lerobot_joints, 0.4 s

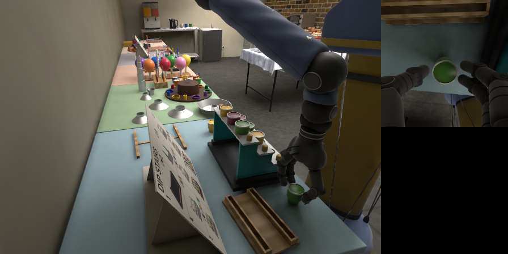R joints 80 17 -115 102 -64 -16 -71, 619 18 60, 0 1 -100, -43 -90 -1, 56, tips 0 -40 177, 15 38 178, -15 38 178. Torso joints 876. Base. Camera 1178 184 543, -57 -67 -47, -75 66 -3
{"j1.pos": 79.7, "j2.pos": 16.8, "j3.pos": -115.4, "j4.pos": 101.5, "j5.pos": -63.6, "j6.pos": -15.7, "j7.pos": -71.3, "grip.pos": 37, "thumb_x.pos": 0.0, "thumb_y.pos": -39.8, "thumb_z.pos": 176.7, "index_x.pos": 15.2, "index_y.pos": 38.4, "index_z.pos": 178.0, "middle_x.pos": -15.2, "middle_y.pos": 38.2, "middle_z.pos": 178.3, "t1.pos": 876.4, "forward.pos": 0.0, "left.pos": 0.0, "turn_left.pos": 0.0}

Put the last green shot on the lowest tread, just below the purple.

{"j1.pos": 79.2, "j2.pos": 16.8, "j3.pos": -115.6, "j4.pos": 101.1, "j5.pos": -63.2, "j6.pos": -16.2, "j7.pos": -71.7, "grip.pos": 27, "thumb_x.pos": 0.0, "thumb_y.pos": -32.0, "thumb_z.pos": 176.7, "index_x.pos": 15.2, "index_y.pos": 30.8, "index_z.pos": 178.1, "middle_x.pos": -15.2, "middle_y.pos": 30.1, "middle_z.pos": 178.3, "t1.pos": 876.4, "forward.pos": 0.0, "left.pos": 0.0, "turn_left.pos": 0.0}
